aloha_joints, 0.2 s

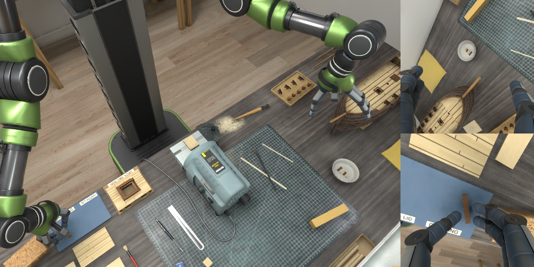R joints 43 21 44 11 -99 16, 396 -492 41, 4 -7 -100, 48 -87 8, 16, tips 0 -17 146, 12 16 147, -12 16 147. L joints 15 26 73 11 -110 16, 657 353 253, 45 12 -88, -75 -49 -45, 126, tips 0 75 145, 12 -74 147, -12 -74 147. Torso joints 843. Base. Camera 809 -265 934, -42 31 -85, 59 81 0
[0.260, 0.459, 1.274, 0.191, -1.914, 0.284, 1.00, 0.000, 0.075, 0.145, 0.012, -0.074, 0.147, -0.012, -0.074, 0.147, 0.754, 0.364, 0.776, 0.185, -1.730, 0.287, 0.13, 0.000, -0.017, 0.146, 0.012, 0.016, 0.147, -0.012, 0.016, 0.147, 0.843, 0.000, 0.000, 0.000]

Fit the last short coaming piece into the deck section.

[0.259, 0.459, 1.274, 0.191, -1.914, 0.284, 1.00, 0.000, 0.075, 0.145, 0.012, -0.074, 0.147, -0.012, -0.074, 0.147, 0.751, 0.400, 0.684, 0.175, -1.678, 0.264, 0.13, 0.000, -0.017, 0.145, 0.012, 0.016, 0.147, -0.012, 0.016, 0.147, 0.843, 0.000, 0.000, 0.000]
